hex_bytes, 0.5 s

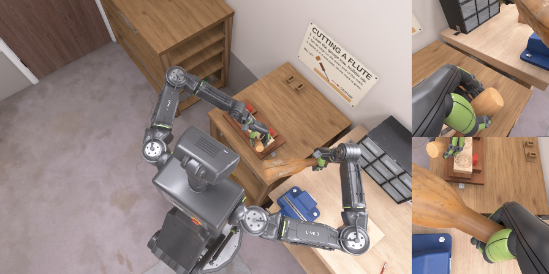R 434 1209 406, -10 91 -40, -12 39 91, 0, tips 14 46 120, 21 43 123, 4 45 124, -12 47 122, -27 47 108. L 222 1294 552, 4 89 -46, -100 0 -8, 32, tips 11 -20 124, 21 -67 126, 5 -67 125, -12 -65 121, -27 -62 109. Base. Camera 2278, -2 91 42, 100 2 0

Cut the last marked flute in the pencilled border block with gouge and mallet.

7EFAB8871723807A4BFFF800800800800800800800800800800800800800800800803802818800800800D1D800800800800800800800800800800800800800800800800800800
